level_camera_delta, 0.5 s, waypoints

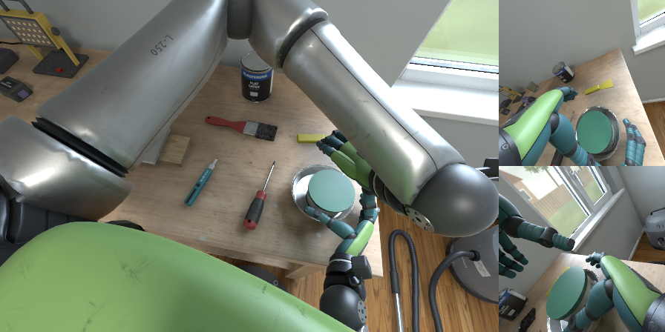R 200 501 197, -29 25 92, 96 6 28, 96, tips 15 -27 114, 21 120 115, 4 121 116, -13 122 112, -28 116 93. L 198 404 207, 5 100 8, 23 7 -97, 96, tips 15 29 113, 21 -122 114, 4 -122 115, -13 -123 112, -28 -118 92. Camera 1434, 0 87 50, 100 0 0

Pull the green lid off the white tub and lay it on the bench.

Rt500510506i500479510m500478509r500477509l501483512 L501523501500500500500t500500500i500500500m500500500r500500500l499499498
